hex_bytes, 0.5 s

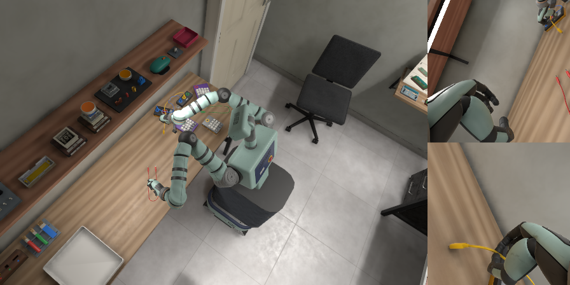R -147 1468 888, -2 97 23, -94 -9 33, 0, tips 15 31 91, 16 43 92, 6 37 53. L -161 1292 392, -45 89 1, 62 33 -71, 14, tips 14 -21 90, 14 -58 91, 5 -36 62. Base. Camera 1533, 10 88 46, 99 -12 0

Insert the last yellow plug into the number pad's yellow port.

7EB7A8A2A8388B37F3FFF800800800800800800800800800800800800800800800D32800800800800800800800800800800800800
